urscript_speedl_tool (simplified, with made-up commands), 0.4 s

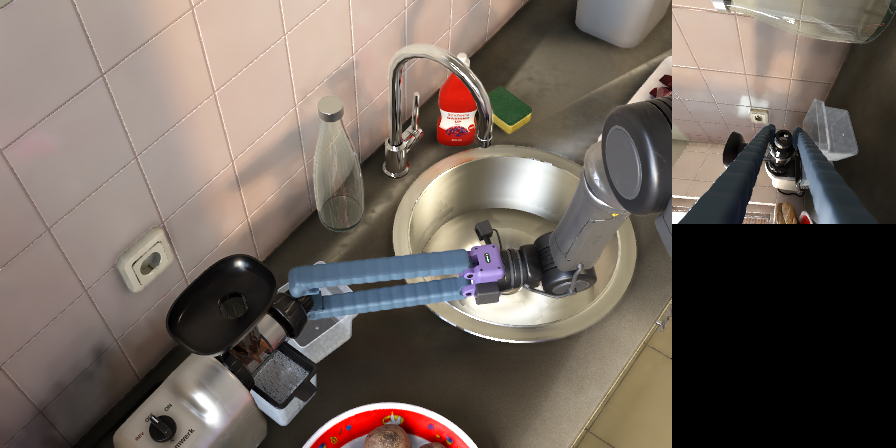R -119 1094 665, -100 2 -9, 2 100 -1, 46. Camera 1245, -5 81 59, 100 7 0

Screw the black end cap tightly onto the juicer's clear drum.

speedl(in_tool([-0.013, 0.000, 0.019, 0.00, -0.01, 0.00]), a=5)
rq_move(206)
